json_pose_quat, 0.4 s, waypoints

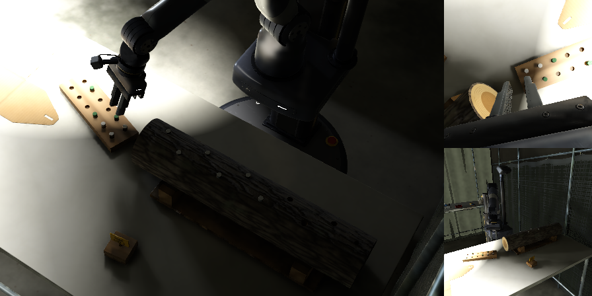R 555 -200 160, 32 -14 -94, -41 -91 -1, 24. Base. Camera 1346 561 1519, -50 -28 -82, -55 84 5
{"arm": {"position": [0.555, -0.200, 0.160], "rotation": [0.034, 0.962, -0.208, 0.172], "gripper": 0.024}, "base": [0.000, 0.000, 0.000]}

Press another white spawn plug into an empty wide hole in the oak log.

{"arm": {"position": [0.554, -0.263, 0.074], "rotation": [0.041, 0.955, -0.239, 0.171]}}
